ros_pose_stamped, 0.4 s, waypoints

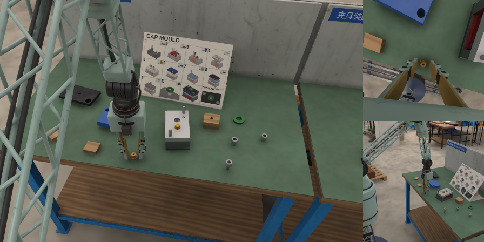R 686 13 37, 0 0 -100, 19 -98 0, 44. Base. Camera 10 -265 943, 69 9 -71, 15 -99 2
pose: {position: {x: 0.6860, y: 0.0127, z: 0.0369}, orientation: {x: 0.996, y: 0.094, z: 0.000, w: 0.001}}
gripper: {position: 0.0438}
base: {forward: 0.0000, left: 0.0000, turn_left: 0.000}

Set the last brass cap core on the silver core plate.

pose: {position: {x: 0.6858, y: 0.0127, z: 0.0375}, orientation: {x: 0.996, y: 0.094, z: 0.002, w: -0.003}}
gripper: {position: 0.0165}
base: {forward: 0.0000, left: -0.0001, turn_left: 0.000}
